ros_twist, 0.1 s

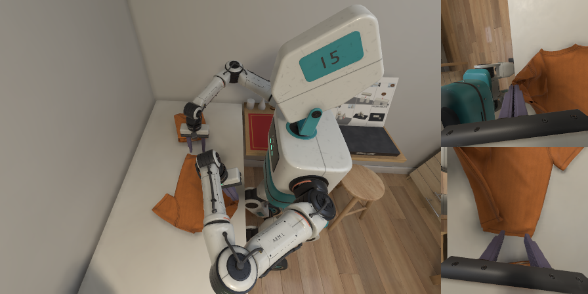R 471 -145 862, -1 0 -100, 100 4 -1, 54. L 271 136 934, -38 -3 -93, 92 8 -38, 2. Base. Camera 309 506 1675, 4 -64 -77, -100 -8 1

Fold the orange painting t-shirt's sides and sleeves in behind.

right_twist: {linear: {x: 0.000, y: 0.000, z: 0.000}, angular: {x: 0.00, y: 0.00, z: 0.00}}
right_gripper: {position: 0.054}
left_twist: {linear: {x: 0.093, y: 0.006, z: 0.015}, angular: {x: 0.00, y: 0.00, z: 0.00}}
left_gripper: {position: 0.000}
cmd_vel: {linear: {x: 0.000, y: 0.000}, angular: {z: 0.00}}
